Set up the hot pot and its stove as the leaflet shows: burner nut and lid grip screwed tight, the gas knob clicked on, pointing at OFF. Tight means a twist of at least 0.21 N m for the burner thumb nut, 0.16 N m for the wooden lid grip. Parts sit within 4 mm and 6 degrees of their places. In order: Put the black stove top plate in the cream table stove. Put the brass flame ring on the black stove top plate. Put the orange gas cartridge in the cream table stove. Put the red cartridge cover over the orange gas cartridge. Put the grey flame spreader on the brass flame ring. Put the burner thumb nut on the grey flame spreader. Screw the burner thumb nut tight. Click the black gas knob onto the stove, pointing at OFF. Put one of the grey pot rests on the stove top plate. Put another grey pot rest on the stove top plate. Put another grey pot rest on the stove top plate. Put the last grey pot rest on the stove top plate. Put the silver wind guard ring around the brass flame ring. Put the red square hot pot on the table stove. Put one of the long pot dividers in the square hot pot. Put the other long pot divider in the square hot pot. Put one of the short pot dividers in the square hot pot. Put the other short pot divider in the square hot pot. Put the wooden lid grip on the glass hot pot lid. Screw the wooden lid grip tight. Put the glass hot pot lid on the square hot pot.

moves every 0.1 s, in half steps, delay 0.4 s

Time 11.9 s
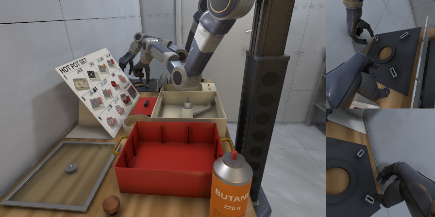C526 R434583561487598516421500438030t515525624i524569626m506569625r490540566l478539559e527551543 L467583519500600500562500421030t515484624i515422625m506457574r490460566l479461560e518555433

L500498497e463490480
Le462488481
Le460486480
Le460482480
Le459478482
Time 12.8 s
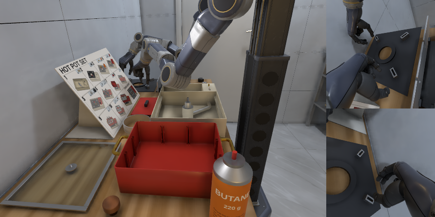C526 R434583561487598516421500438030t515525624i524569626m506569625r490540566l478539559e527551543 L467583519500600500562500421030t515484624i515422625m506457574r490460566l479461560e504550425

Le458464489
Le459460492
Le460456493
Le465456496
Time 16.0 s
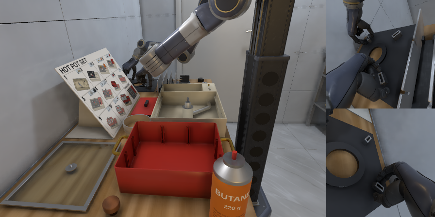C526 R437594568487598517421500439026t515527624i524567626m506567625r490540566l478539559e529552542 L469594526500600501561500421027t515482625i515423625m506457574r490460566l479461560e490536426

Rt500504500i500494500m500495500 Lt500496500i500505500
Rt500504500i500493499m500495500 Lt500496500i500505500
Rt500504500i500498499m500495500 Lt500495500i500505500
Rt501505499i499495499m500498499 Lt500499500i500501500
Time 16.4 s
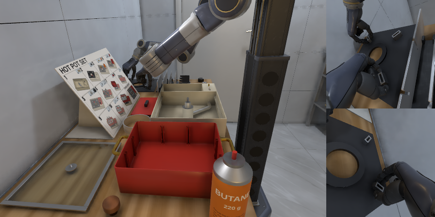C526 R437594568487598516421500439015t515532624i524561626m506562625r490540566l478539559e529552542 L469594526500600501561500421019t515476625i515428625m506457574r490460566l479461560e490536426

Rt502516495i498491497m500494497r500501498l501500498 Lt501489497i502511497m500500499r500500499l500500499
Rt503525490i497486495m500490494r500500497 Lt502479493i503521493m500500497r500500497l501500497
Rt503527487i497484493m499488493l501500497 Lt503472490i504528490
Rt503528488i496483493m499486493r500500497 Lm500500497r500500497
Rm499487494r500500497l501500497 Lt503472490m500500497r500500497l501499497
Lm500500497
Rr500500497l500501498 Li505527490m500500497r500500497
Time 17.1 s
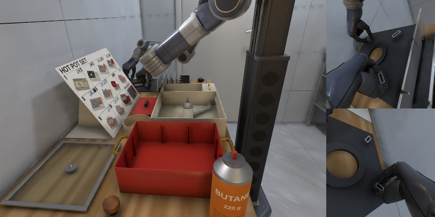C526 R437594568487598516421500439008t515535624i525558626m506558625r490540563l479539557e529552543 L469594526500600501561500421013t515473624i515433625m506457571r490460563l479461557e490536426

Rl500500498 Lm500500497r500499497l500500498
R501496498 L502496497
R501482498r500501497l500501498 L504482498m500500497r500499497l500500498
R501464498 L503464500
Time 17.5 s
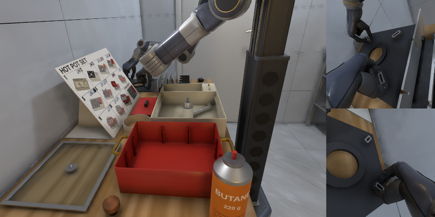C526 R437594568487598516421500439008t515534624i523557626m506558625r490540560l479540554e529552542 L469594526500600501561500421013t515473624i516433625m506457568r490460560l479460554e490536426

R501440498 L501442498e483476502
R501424498 L502424497m500499498r500499499l500499499e479468502
R501412498r500501499l500501499 L502414497e479466504
R505408496 L507410498e481466506
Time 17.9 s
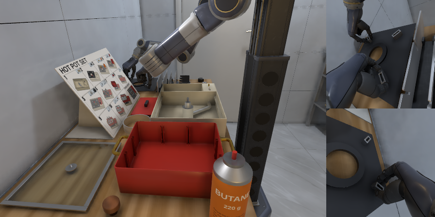C526 R437591568487598516421500439008t515534624i523557626m506558625r490541557l479541552e529552543 L469591526500600501561501421013t517473624i518433625m506456565r490459557l479460552e489535426

R521412496 L521416496m500499499r499499499l500499499e482468507
R539426494r499502499 L539428494
R553456492 L554456491
R560484490 L562482491
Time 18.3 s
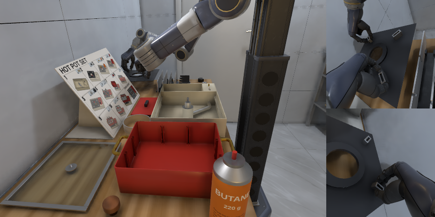C526 R438571568487598517421500439008t515534624i523557626m506558625r490542556l478542551e527548546 L470571526500600501561501421013t517472624i518433625m506455563r490458557l478459551e485528426

R549496492 L550496493
R532498494 L532500494
R516500495 L516500495
hold
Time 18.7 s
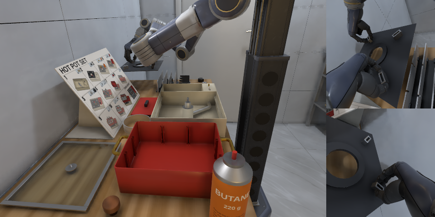C526 R448563567487598517421500439008t515534624i523557626m506558625r490543556l478542551e531551547 L480563525500600501561501421014t517472624i518433625m506455562r490458556l478458551e484526426

hold
hold
hold
hold
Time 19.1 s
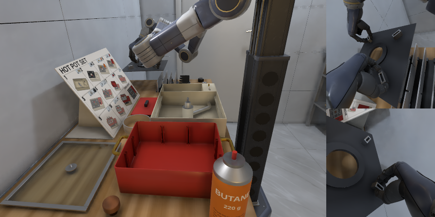C526 R452563566487598517421500439008t515534624i523557626m506558625r490543556l478542551e534552545 L484563524500600501561501421014t517472624i518433625m506455562r490458556l478458551e484527427

B497500500
B490501501
B479502503
R508492496 B467503504
B457504505
B449505506
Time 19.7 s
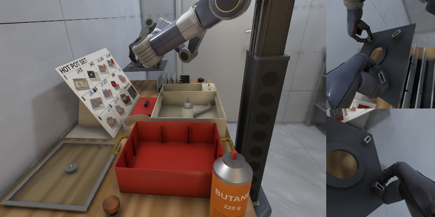C526 R453564566488598516421500439008t515534624i523557626m506558625r490543556l478542551e535552545 L485564524500600500561500421014t517472624i518433625m506455562r490458556l478458551e486527426

Ri498485494 B443506507
B439506507
B437506507
B437506508
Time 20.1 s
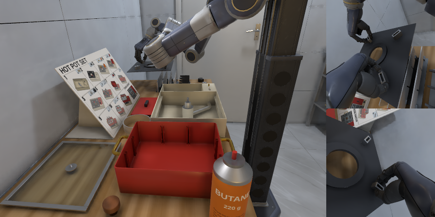C526 R467563561487598516422500438008t515534624i523557626m506558625r490543556l478542551e552552541 L500563520500600501562501422014t517472624i518433625m506455562r490458556l478458551e505527422

B439506507
B443506507
B449505506
B457504505
